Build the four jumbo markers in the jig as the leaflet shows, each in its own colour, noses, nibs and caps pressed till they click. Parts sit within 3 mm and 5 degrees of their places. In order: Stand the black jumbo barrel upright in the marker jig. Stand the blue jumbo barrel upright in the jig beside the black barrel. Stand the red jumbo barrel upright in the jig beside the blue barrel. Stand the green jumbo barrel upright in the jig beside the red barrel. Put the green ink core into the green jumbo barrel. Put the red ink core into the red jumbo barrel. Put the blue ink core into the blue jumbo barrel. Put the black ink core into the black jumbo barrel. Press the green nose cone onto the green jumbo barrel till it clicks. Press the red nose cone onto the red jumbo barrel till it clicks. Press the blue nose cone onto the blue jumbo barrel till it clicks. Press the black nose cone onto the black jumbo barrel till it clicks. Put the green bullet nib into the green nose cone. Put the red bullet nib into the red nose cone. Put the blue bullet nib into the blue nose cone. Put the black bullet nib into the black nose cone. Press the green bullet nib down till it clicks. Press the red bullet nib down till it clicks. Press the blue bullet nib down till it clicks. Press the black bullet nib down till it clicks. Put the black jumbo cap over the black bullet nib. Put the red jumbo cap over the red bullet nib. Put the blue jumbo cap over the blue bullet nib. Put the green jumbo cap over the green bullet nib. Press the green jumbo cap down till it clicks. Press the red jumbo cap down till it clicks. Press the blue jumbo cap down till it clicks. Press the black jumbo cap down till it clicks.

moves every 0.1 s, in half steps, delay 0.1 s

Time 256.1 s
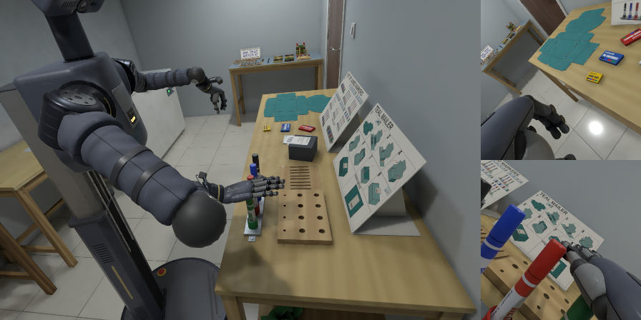C531 R499638410554584509582445514030t556604575i527644597m505653602r483645597l460623585e474577333 L462607556500600500451500413028t515475624i523432626m506432625r490460566l478461560e373563559

R503444508e514476502
R506438534
R508454558
R512490569
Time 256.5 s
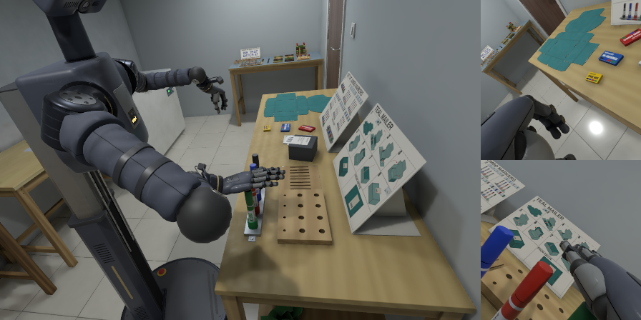C531 R500629413555583509582444514030t556604575i527644597m505653602r483645597l460623585e477573334 L463606556500600500451500413028t515475624i523432626m506432625r490460566l478461560e373563559

R511524565e515528566
R507542543e507526552
R503544520
R499536506500500500500
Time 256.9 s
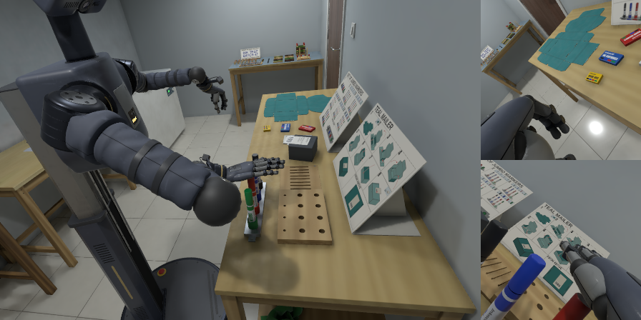C531 R502632426555583509582444514030t556604575i527644597m505653602r483645597l460623585e480578347 L463607556500600500451500413028t515475624i523432626m506432625r490460566l478461560e373563559

R498526500
R500522500
R500522500
R498526498
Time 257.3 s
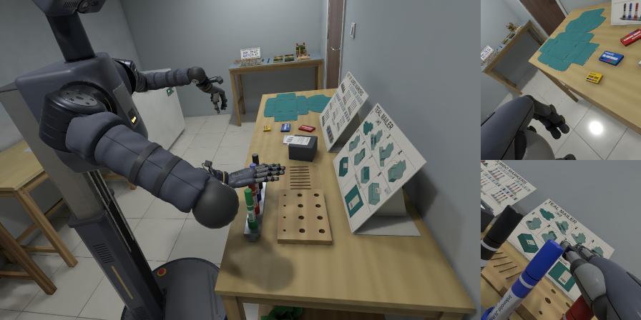C531 R502637427556583509581444513030t556604575i527644597m505653602r483645597l460623585e478582348 L463606556500600500451500413028t515475624i523432626m506432625r490460566l478461560e373563559

R499530496
hold
hold
hold
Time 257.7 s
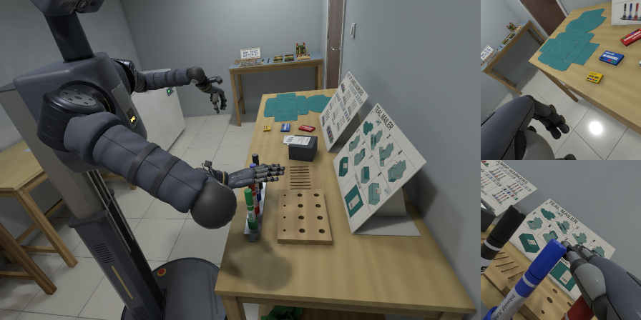C531 R501638428555583509582444513030t556604575i527644597m505653602r483645597l460623585e478582349 L462606556500600500451500413028t515475624i523432626m506432625r490460566l478461560e373563559

hold
R501516494e501502504
R501502494
R504474499
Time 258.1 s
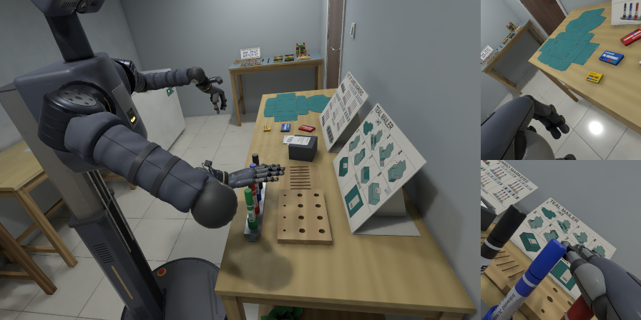C531 R501638428554584509583445514030t556604575i527644597m505653602r483645597l460623585e478582349 L462607556500600500451500413028t515475624i523432626m506432625r490460566l478461560e373563559

R506444509e512480500
R506438534e518480523
R507454556e518492548
R511490567e510510561
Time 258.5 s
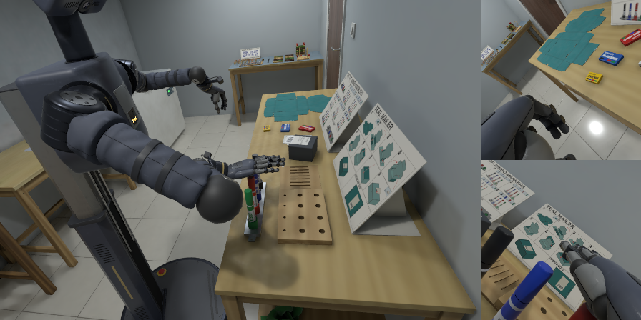C531 R502629431555583509582444514030t556604575i527644597m505653602r483645597l460623585e481578350 L463606556500600501451500413028t515475624i523432626m506432625r490460566l478461560e373563559

R511526565e500522561
R507542543e493524544
R503542518e490520524
R499536504e491516510
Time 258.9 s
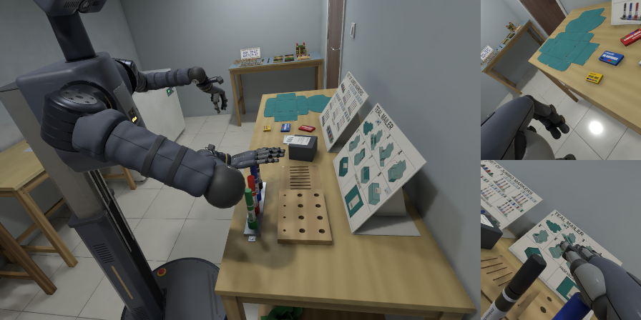C531 R504630443555583509582444514030t556604575i527644597m505653602r483645597l460623585e481582362 L463607556500600500451500413028t515475624i523432626m506432625r490460566l478461560e373563559

R500526500e493512505
R500524500e494510503
R500522500
R498526498
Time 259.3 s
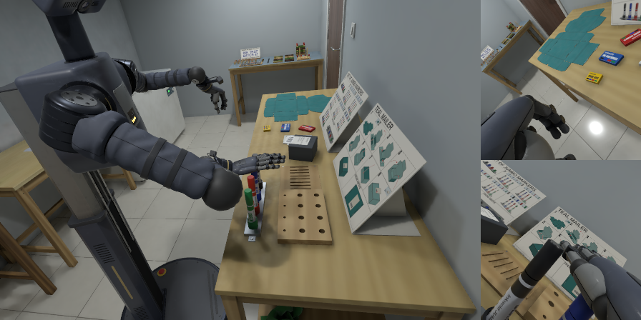C531 R505637445556583509581444513030t556604575i527644597m505653602r483645597l460623585e480585364 L463606556500600500451500413028t515475624i523432626m506432625r490460566l478461560e373563559

R499530496
hold
R503530493
hold
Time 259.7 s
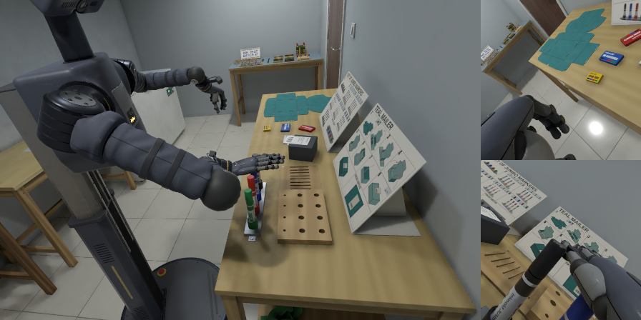C531 R504638445555583509582444513030t556604575i527644597m505653602r483645597l460623585e479585364 L462606556500600500451500413028t515475624i523432626m506432625r490460566l478461560e373563559

hold
R503518493
R503502495
R504474499e508488501
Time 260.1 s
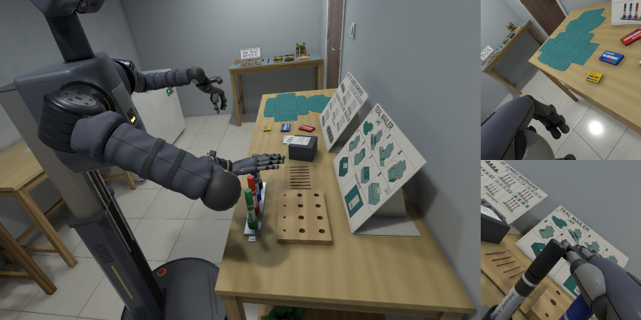C531 R504638445554584509582445514030t556604575i527644597m505653602r483645597l460623585e480585364 L462606556500600500451500413028t515475624i523432626m506432625r490460566l478461560e373563559

R504446510e515476506
R506438534e515478526
R508454558e510488549
R511490567e500504561
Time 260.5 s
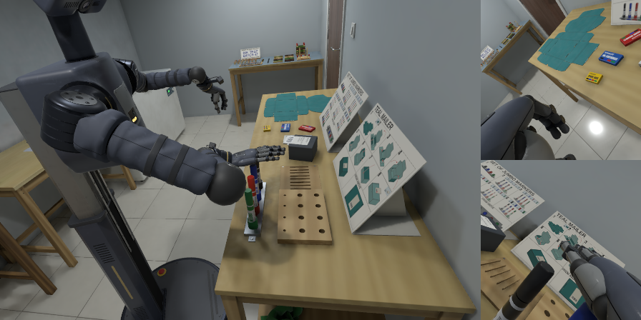C531 R505629448555583509582444514030t556604575i527644597m505653602r483645597l460623585e482581366 L463606556500600500451500413028t515475624i523432626m506432625r490460566l478461560e373563559

R511524565e490516561
R507542543e485520543
R503544518e486518523
R499536504
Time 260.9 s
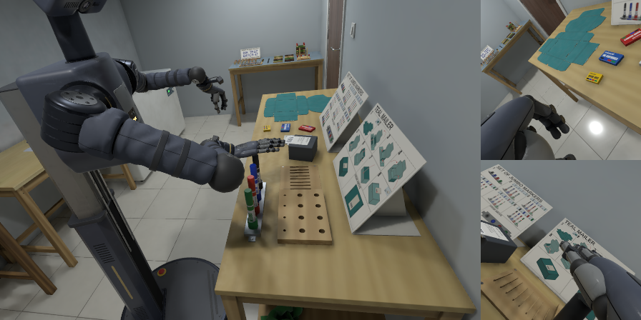C531 R507632461555583508582444514030t556604575i527644597m505653602r483645597l460623585e481584378 L463607556500600500451500413028t515475624i523432626m506432625r490460566l478461560e373563559

R498526500
R500524500
R500522500
R500526498
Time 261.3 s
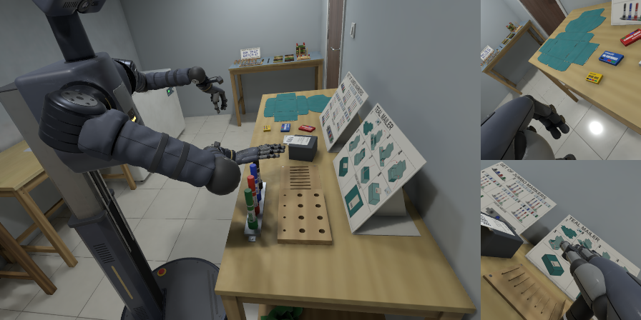C531 R507637462556583509582444513030t556604575i527644597m505653602r483645597l460623585e478586380 L463606556500600500451500413028t515475624i523432626m506432625r490460566l478461560e373563559

R501530496
hold
hold
R503530495
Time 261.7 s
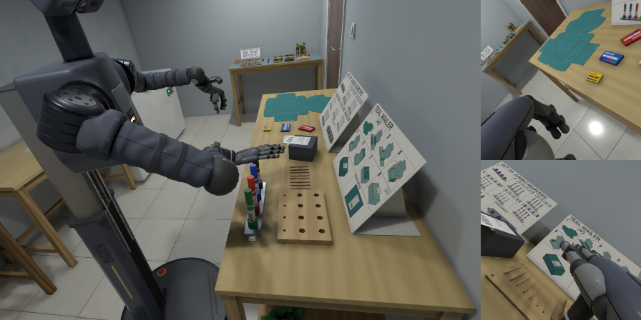C531 R506638462555583509582444513030t556604575i527644597m505653602r483645597l460623585e478587380 L462606556500600500451501413028t515475624i523432626m506432625r490460566l478461560e373563559

hold
hold
R503530493
R503524493 Lt500507500i500492500m500493500
R503514493 Lt500516500i500484500m500484500
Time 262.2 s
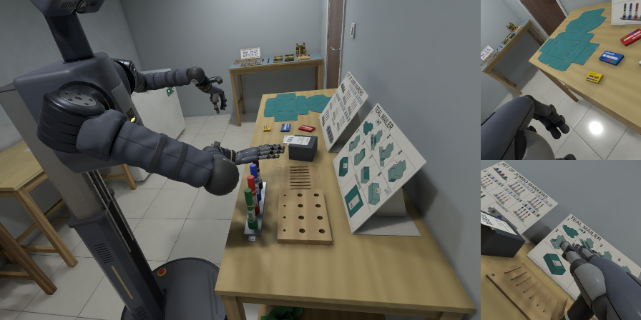C531 R506638463555583509582445514030t556604575i527644597m505653602r483645597l460623585e478587380 L462606556500600500451500413028t515475624i523432626m506432625r490460566l478461560e373563559

R505496495e504494497 Lt500523500i500477500m500477500
R503472495e512484496 Lt500527500i500474500m500474500
R501450484e517478483 Lt500524499i500477499m500476500
R498442462e520474460
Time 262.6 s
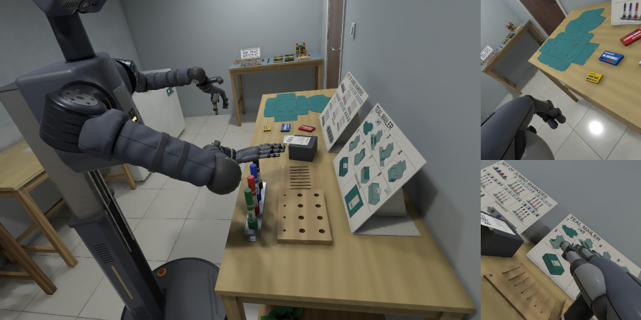C531 R507635462554584509582445514030t556604575i527644597m505653602r483645597l460623585e479585379 L463607556500600500451500413073t515497625i523409626m506409626r490460566l478461560e373563559

R497450436e516474438 Lt500507498i500494498
R496464414e511474419
R496474401e505474408
R495480399e498472403
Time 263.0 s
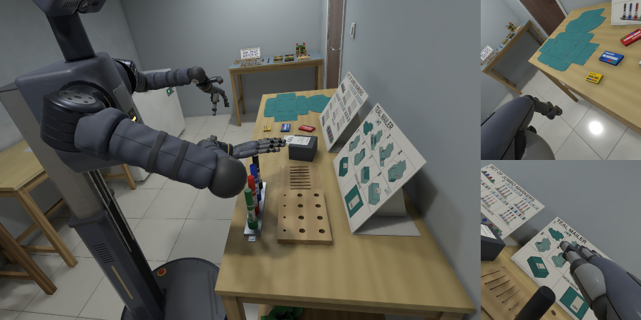C531 R506625451555583509582444514030t556604575i527644597m505653602r483645597l460623585e483579366 L463606556500600500451500413096t515511623i523397625m506394626r490460566l478461560e373563559

R495482397e492470402
R493488398e483470401
R493492398e473468401
R495492397e465462400
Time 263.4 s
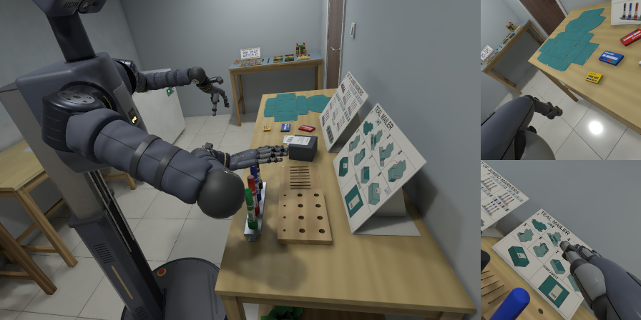C531 R506621429555583509582444514030t556604575i527644597m505653602r483645597l460623585e482573344 L463607556500600500451500413096t515512623i523398625m506394626r490460566l478461560e373563559

R495494397e457458400
R493496398e447458401
R493496398e437454405
R495496397e426452411
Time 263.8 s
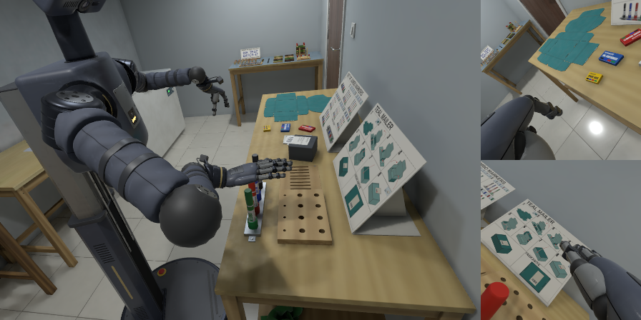C531 R504619403555583509582444514030t556604575i527644597m505653602r483645597l460623585e472564321 L463607556500600500451500413096t515512623i523398625m506394626r490460566l478461560e373563559

R495498399e417452417
R494500404e415454429
R494500416e422458444
R495500434e432468459
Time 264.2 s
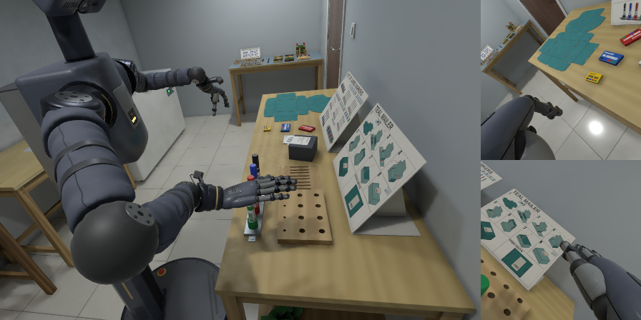C531 R503619380555583509582444514030t556604575i527644597m505653602r483645597l460623585e455553302 L463606556500600500451500413096t515512623i523398625m506394626r490460566l478461560e373563559

R498500452e445482473
R499500468
R501500482
hold
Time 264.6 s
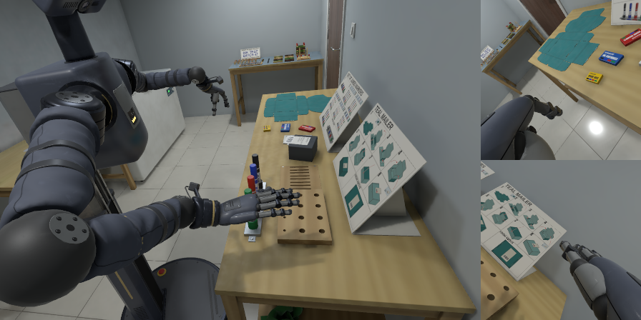C531 R502618369555583509582444514030t556604575i527644597m505653602r483645597l460623585e442548295 L463606556500600500451500413096t515512623i523398625m506394626r490460566l478461560e373563559

hold
R500500500
hold
hold
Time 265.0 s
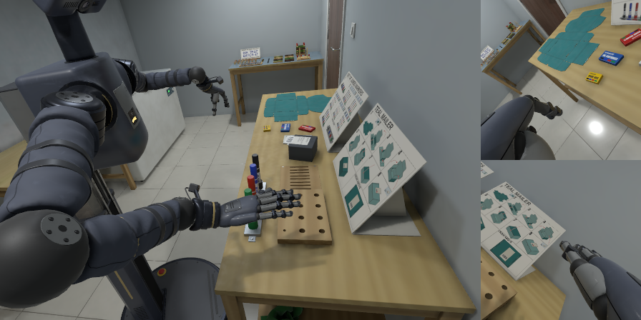C531 R503618368555583509582444514030t556604575i527644597m505653602r483645597l460623585e441547295 L463606556500600500451500413096t515512623i523398625m506394626r490460566l478461560e373563559

hold
hold
hold
hold
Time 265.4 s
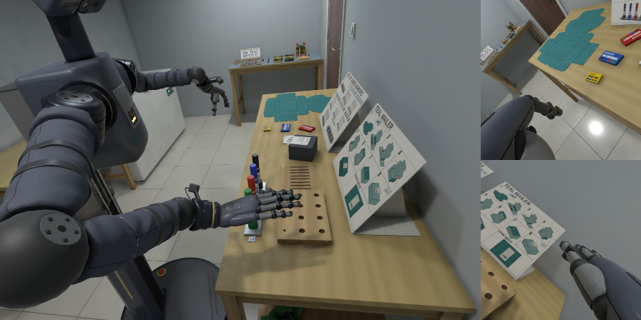C531 R503618368555583509582444513030t556604575i527644597m505653602r483645597l460623585e441547295 L463606556500600500451500413096t515512623i523398625m506394626r490460566l478461560e373563559

done
